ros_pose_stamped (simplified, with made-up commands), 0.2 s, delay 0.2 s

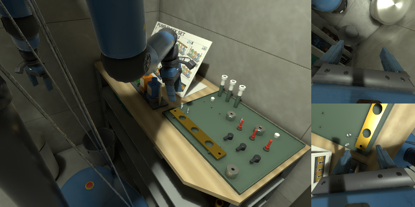R 435 -127 848, 7 -23 -97, -96 -29 0, 64. L 144 510 744, 0 0 -100, -30 95 0, 94. Base. Camera -111 -480 1290, 61 51 -61, 66 -75 2
right_pose: {position: {x: 0.4348, y: -0.1269, z: 0.8482}, orientation: {x: 0.797, y: -0.591, z: 0.100, w: 0.073}}
right_gripper: {position: 0.0642}
left_pose: {position: {x: 0.1437, y: 0.5101, z: 0.7438}, orientation: {x: 0.151, y: -0.989, z: 0.001, w: 0.000}}
left_gripper: {position: 0.0940}
base: {forward: 0.0000, left: 0.0000, turn_left: 0.000}

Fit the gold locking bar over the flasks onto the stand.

right_pose: {position: {x: 0.4131, y: -0.2226, z: 0.7994}, orientation: {x: 0.646, y: -0.762, z: 0.019, w: 0.025}}
left_pose: {position: {x: 0.1437, y: 0.5102, z: 0.7438}, orientation: {x: 0.151, y: -0.989, z: 0.000, w: 0.000}}
base: {forward: 0.0000, left: 0.0001, turn_left: 0.000}
